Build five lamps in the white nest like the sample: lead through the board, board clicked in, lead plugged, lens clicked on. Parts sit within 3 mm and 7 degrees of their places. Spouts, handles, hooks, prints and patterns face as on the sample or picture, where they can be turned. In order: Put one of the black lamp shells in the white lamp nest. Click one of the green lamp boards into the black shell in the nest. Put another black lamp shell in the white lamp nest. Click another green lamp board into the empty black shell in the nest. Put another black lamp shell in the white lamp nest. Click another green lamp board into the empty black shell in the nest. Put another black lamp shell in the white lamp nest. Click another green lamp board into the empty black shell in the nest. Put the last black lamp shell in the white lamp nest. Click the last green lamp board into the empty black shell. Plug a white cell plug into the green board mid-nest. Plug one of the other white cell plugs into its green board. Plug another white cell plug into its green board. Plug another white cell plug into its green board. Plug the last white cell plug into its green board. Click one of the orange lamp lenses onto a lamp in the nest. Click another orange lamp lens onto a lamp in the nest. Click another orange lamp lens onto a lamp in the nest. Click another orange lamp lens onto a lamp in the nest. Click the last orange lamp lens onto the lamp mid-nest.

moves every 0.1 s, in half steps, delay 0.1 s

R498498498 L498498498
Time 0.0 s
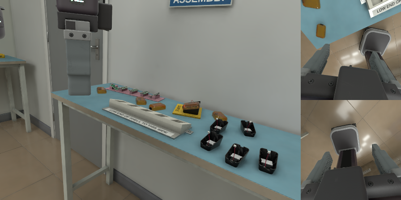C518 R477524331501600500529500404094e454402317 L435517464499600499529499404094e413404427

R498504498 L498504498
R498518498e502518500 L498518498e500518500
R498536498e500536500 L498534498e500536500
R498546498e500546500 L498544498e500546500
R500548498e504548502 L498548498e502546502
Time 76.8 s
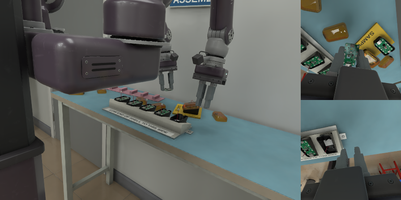C518 R552553405489599488578501438018e538433393 L526557463516598491597486517030e478448446

R559498458509498491500 L532494409513554507500
R557498458509500491500 L532496409511554507500
R554498461507500493500 L529496411509552507500
R550498467507500493500 L529494413507550507500
R543498472507500493500 L526496420507548509500
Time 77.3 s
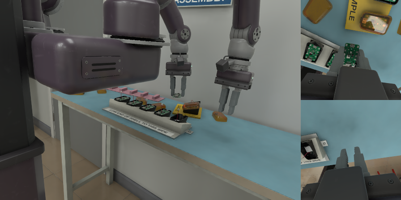C518 R568553394495600496579501439018e545432382 L535556440506600497594493467030e486447430

R533498477505500494500 L521496434505540507500
R524496482503500494500 L516496447504532504500
R515496488 L510496465502522504500
R509498493 L504498476502514502500
R502498496500500498500 L501498488500506500500
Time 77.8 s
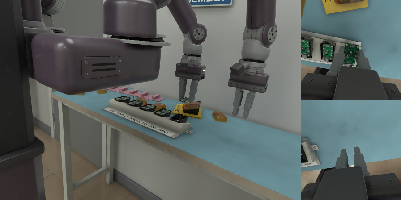C518 R576553389500600500579500439018e549432377 L540556425500600500580500440030e490449419

hold
L498498500
R498498500 L498498500500500500500
hold
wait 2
R496498502 L496498502
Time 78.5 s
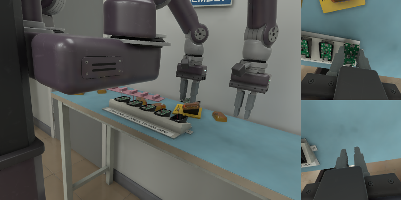C518 R576553389500600500579500439018e549432376 L541556424500600500579500439030e491450418

R494498501 L494498501
hold
hold
hold
L491504491
L482512480
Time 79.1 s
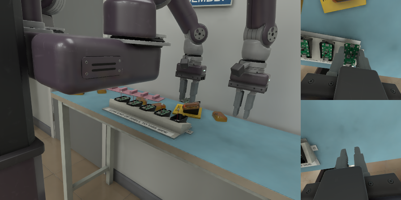C518 R576553389500600500579500439018e549432376 L540556425500600500579500439030e491450418

L475518469500502500500
L472518465
L475516471500502500500
L484510482
L491504491
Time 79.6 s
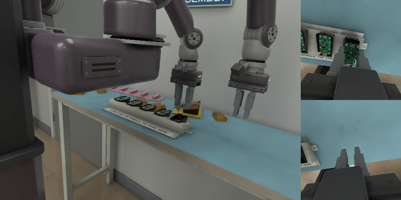C518 R576553389500600500579500439018e549432376 L535560418500600500578500438030e490450414

hold
hold
hold
L498504500
L498510500
L498508500
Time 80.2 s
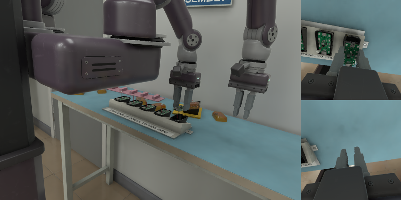C518 R576553389500600500579500439018e549432376 L534561416500600500578500438030e490450414

L498502500
hold
hold
L496512498
L496526498
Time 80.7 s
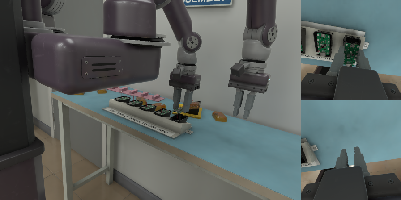C518 R576553389500600500579500439018e549432376 L534563416500600500578500438030e490451414

L496530498
L496522500
L496510500
hold
L498498500
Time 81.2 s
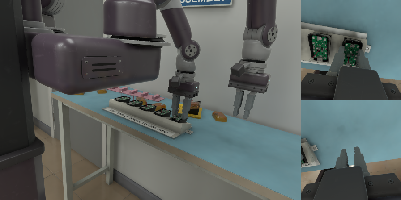C518 R576553389500600500579500439018e549432376 L534569416500600500578500438030e492455414

hold
L498498500500502500510
L498498500500502500508
hold
hold
hold
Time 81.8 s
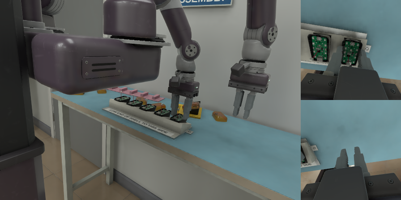C518 R576553389500600500579500439018e549432376 L534569416500600500578500437038e492456414

L500492504
L503484510
L506484515500498498500
L505490513
L501496508
hold
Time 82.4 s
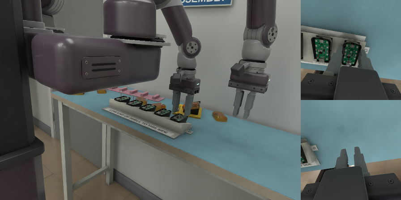C518 R576553389500600500579500439018e549432376 L535566419500600500578500438038e492454415

L498498500
L498498500500500500462
hold
hold
hold
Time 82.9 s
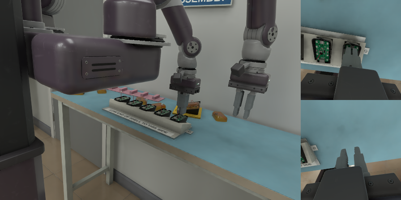C518 R576553389500600500579500439018e549432376 L535566419500600500578500438000e492454415

hold
L494504495
L491510491
L493516493
L496518498
L496520500
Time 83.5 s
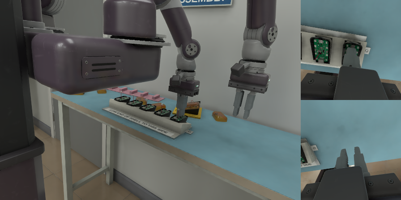C518 R576553389500600500579500439018e549432376 L535568418500600500578500438000e492456415

L496524500
L496524500
L498524500
hold
hold
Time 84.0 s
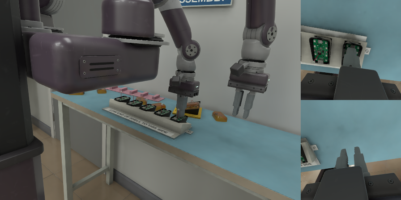C518 R576553389500600500579500439018e549433377 L535569418500600500578500438000e492456415

L498510500
L498494502
L502466504
L501436512500500498518
L485428533
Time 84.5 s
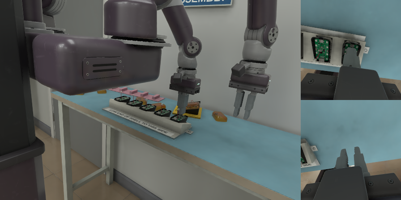C518 R576553389500600500579500439018e549433376 L536564419500600500578500438001e492454415

L466440553
L452462571
L445484583502498502500
L440494588
L441494584
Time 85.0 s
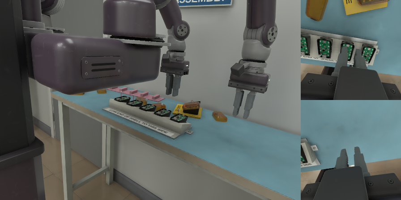C518 R576553389500600500579500439018e549432376 L525554435500600500579500438018e484442423

L448494571
L456496558
L470496539
L481496524
L491498511
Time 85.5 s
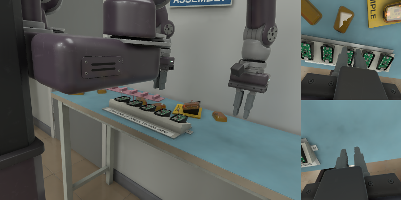C518 R576553389500600500579500439018e549432376 L515553450500600500579500438018e478439434

L496500504500498500500
hold
hold
B499500500
B490499501
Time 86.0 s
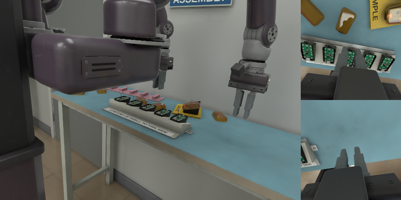C518 R576553389500600500579500439018e549432376 L514553451500600500579500439018e477439434

B476498502
R495496493502500500500 B466497503
B466497503
R496496498 B477498502
hold
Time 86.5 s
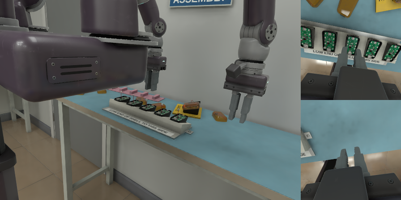C518 R567552377500600501579500439018e541432365 L505552438500600501580500440018e469438423

hold
hold
hold
R493494491
hold
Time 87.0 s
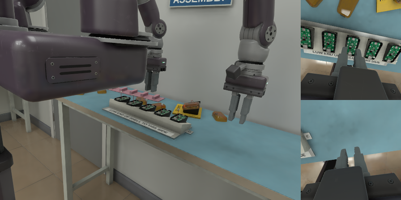C518 R569553379500600500579500439018e542433365 L506553441500600500580500440018e469439423

hold
hold
hold
hold
L496500498505502486500
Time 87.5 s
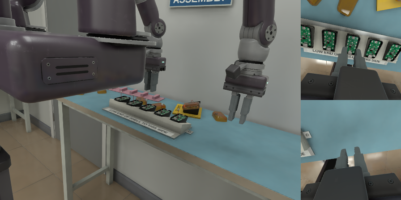C518 R568553379500600500579500439018e541433365 L506553440500600500580500440018e469439423

L498504500513502473500
L498508502518502464500
L498508502521502458500
Re498502500 L498508502521500454500e486500495
L498508500523500452500e496514498
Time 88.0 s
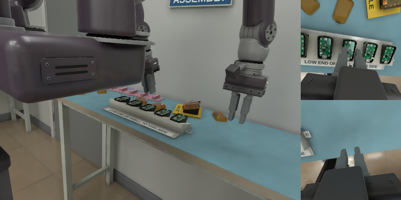C518 R568553378500600500579500439018e541432365 L506555440528595513577486437018e464437421

L498508500528498459500
L498508500532496465500
L496504502529496475500
L496502500522496484500
L498502500513498493500
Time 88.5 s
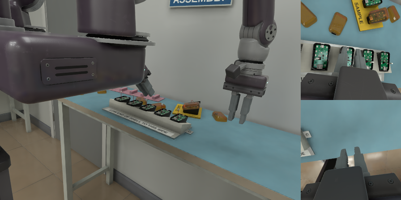C518 R568553378500600500579500439018e541433365 L506557441554577535572479434018e465443417

L498500500
hold
hold
hold
Le522500504
Le535500510
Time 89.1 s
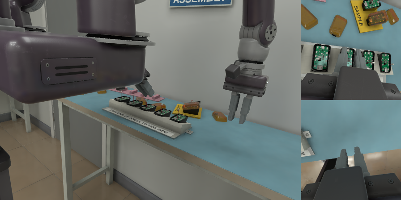C518 R568553378500600500579500439018e541433365 L506557441555574538572480434018e466445416

Le539498510
Le545500513
L496500498504498498500
L496504496514496497500
L497508494527492495500
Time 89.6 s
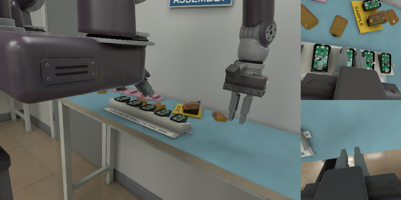C518 R568553379500600500579500439018e541433365 L506557441555573540573481434018e469445416

L493512491537488494500
L493512489543488492500
L491512489543488488500
Re498500500 L491510491542490482500e571596433
L493506493541496476500
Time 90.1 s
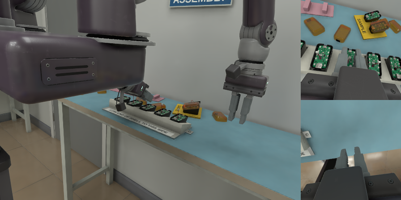C518 R568553378500600500579500439018e541433365 L505560439554550567579498438018e477460401

L494506495537500476500
L494502495526500479500
L492498497518500486500
hold
L498498500502500498488
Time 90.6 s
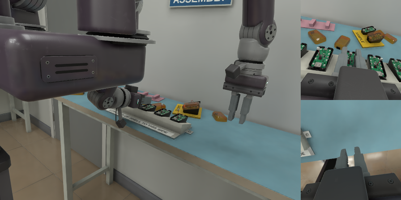C518 R568553378500600500579500439018e541433365 L504561438560522577579500439018e484481391

hold
hold
hold
L498500500496500504500
L500500500485500510497
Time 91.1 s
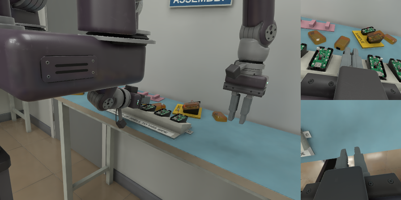C518 R568553378500600500579500439018e541433365 L504561438560523577579500439005e484481391

L500500502476500518500
L502500504467502525500
L500502504459504526506
L500502502454508517500
L500500502453512511500
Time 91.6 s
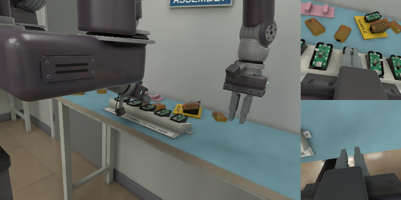C518 R568553378500600500579500439018e541433365 L505562438554553565578497437005e484465399

L500500502453514509500
L498502500453514511500
L498502500452512515500
L498502500458508522500
L498502502464506532500
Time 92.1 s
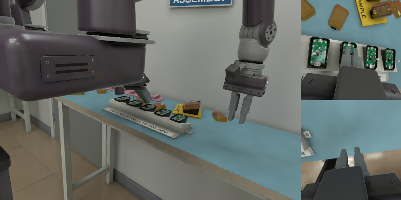C518 R568553379500600500579500439018e541433365 L505563438552580531573478435005e476449419

L498502502472502541500
L498502500475500546500
L498502496477500546500
L496502498479500546500
L494504499477500546500
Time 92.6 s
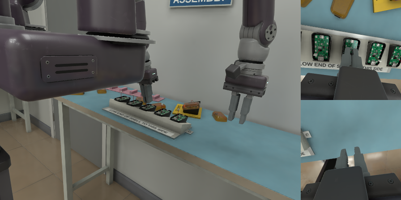C518 R568553378500600500579500439018e541433365 L505564438517598508578491438005e474441424

L494504497472500541500
L494504495466500537500
L492504495460500532500
L493504493461500526500
L494502495470500519500
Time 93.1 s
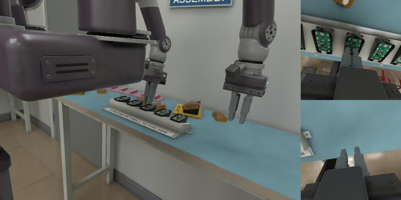C518 R568553379500600500579500439018e541433365 L504565438483596479579501439005e479450431

L494500497482500514500
L496500498
L496500498498500502513
hold
hold
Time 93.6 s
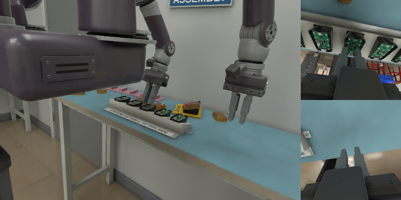C518 R568553378500600500579500439018e541433365 L504566437475591468579500439018e481458435

hold
L500496502502500498500
L503492506509500493500
L509484513515500488500
L514478520522500482500
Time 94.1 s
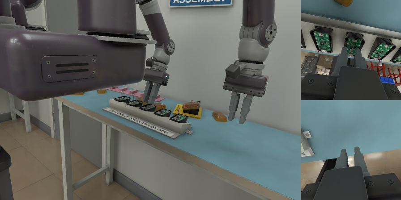C518 R568553379500600500579500439018e541433365 L505565438478593472579500439018e480457434

L514476522524500482500
L510482517517500488500
L505490511511500493500
L502496504
L500496500502500498500
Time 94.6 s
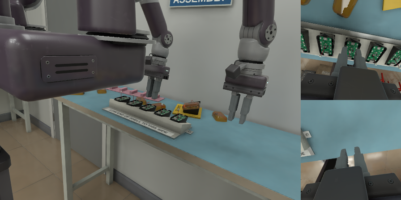C518 R568553378500600500579500439018e541433365 L508561442489598486579501439018e478448431

hold
hold
L496500500511500493500
L496498500522500484500
L494496497525500472500
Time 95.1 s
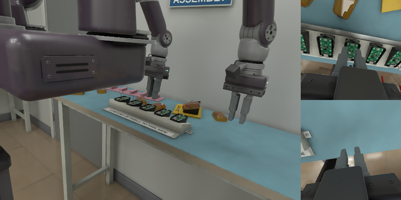C518 R568553379500600500579500439018e541433365 L508561442492599492579501439018e478446430

L494496497524500462500
L494498495523500456500
L494500497523500456500
L496500500521500456500
L498500498521500454500
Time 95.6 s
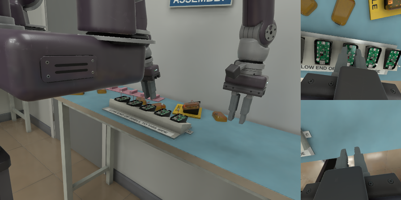C518 R568553378500600500579500439018e541433365 L507561442527595513577487438018e473439425

L496500496526500459500
L496500496532496463500
L496500498539494472500
L496500498544490479500
L496500498546488487500
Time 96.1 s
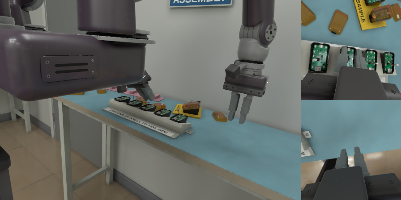C518 R568553378500600500579500439018e541433365 L506561441554575538573481434018e475447420

L496500496547486491500
L496500496547488489500
L496502496546490485500
L496502496542492478500
L494500495539494474500
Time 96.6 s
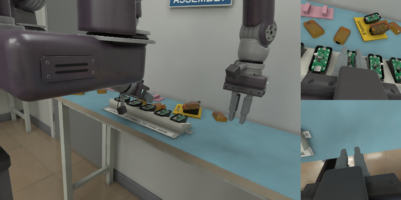C518 R568553378500600500579500439018e541433365 L506562440557542571578500438018e483469398

L494500495531498477500
L496498498522500484500
L496498500511500491500
hold
hold
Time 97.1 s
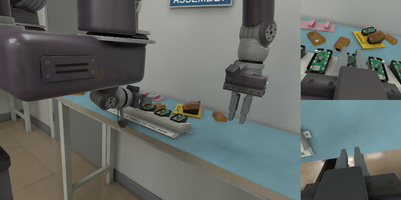C518 R568553379500600500579500439018e541433365 L505562440560522577579500439018e483481394

L502502502
L504506504
L502504504
L500500502
hold
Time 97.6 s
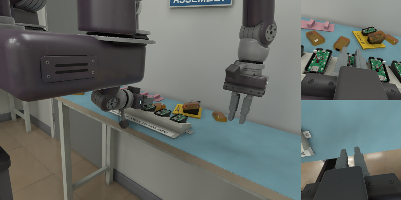C518 R568553379500600500579500439018e541433365 L506563440560522577579500439018e483482394

hold
L498498500500500500482
hold
hold
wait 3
L498500500491500507500
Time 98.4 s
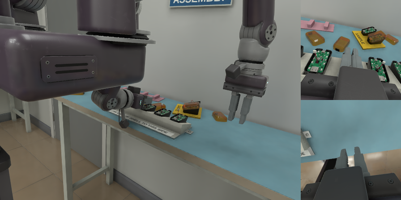C518 R568553378500600500579500439018e541433365 L506562440560522577579500439005e483482395

L498500500480500516500
L498500502469500523500
L498500502463502524500
L498502502460506520500
L498502500456510516500
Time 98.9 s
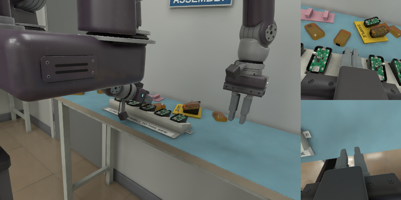C518 R568553378500600500579500439018e541433365 L507563441555545570579499438005e483469400

L496502500455512509500
L496500500455512507500
L498502500455512511500
L498502500456512516500
L496502500461508522500
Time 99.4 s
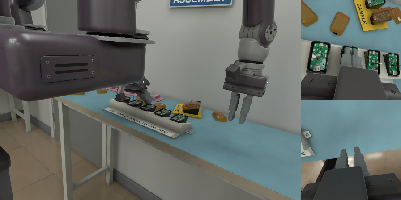C518 R568553379500600500579500439018e541433365 L506564440553576537573480435005e475450421

L496504500467504531500
L498504498472502537500
L498504498478502542500
L498504498479500544500
L496504498479500544500
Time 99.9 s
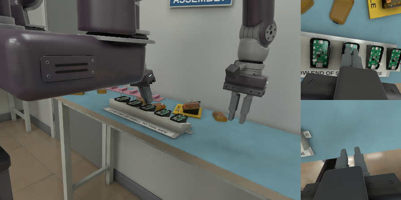C518 R568553378500600500579500439018e541433365 L506565440527595512577486437005e474443425

L496504498479500544500
L496504498478500540500
L496504498481500530500
L496502498484500516500
L496500498491500507500
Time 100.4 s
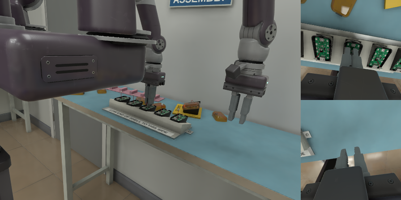C518 R568553379500600500579500439018e541433365 L506567440495600496579501438005e478448428

hold
hold
hold
L498504502
L498508502
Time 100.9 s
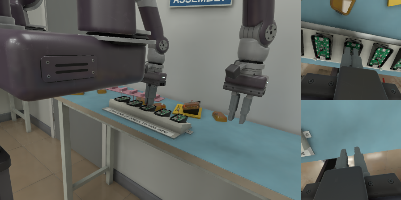C518 R568553378500600500579500439018e541433365 L506567439492599492579501438005e479449429

L498506502
L498500500500500500510
L498498500500500500506
hold
hold
